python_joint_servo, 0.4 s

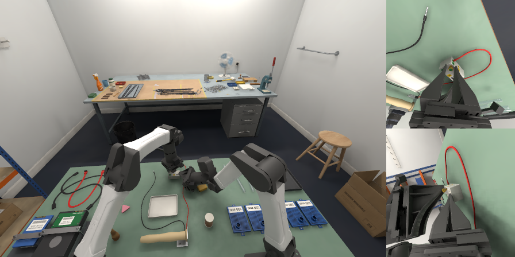R joints 32 26 133 -39 56 -108, 446 15 31, 32 86 -41, -13 -39 -91, 0. L joints 31 48 54 83 81 -111, 466 72 38, -15 -9 -98, 61 -79 -2, 19. Camera -72 -7 664, 82 -7 -56, -8 -100 0
right.servo_j([0.566, 0.449, 2.316, -0.680, 0.985, -1.884])
right.gripper.move(0.000)
left.servo_j([0.541, 0.846, 0.937, 1.442, 1.412, -1.945])
left.gripper.move(0.019)

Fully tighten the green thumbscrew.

left.servo_j([0.540, 0.846, 0.925, 1.453, 1.410, -1.907])
left.gripper.move(0.024)
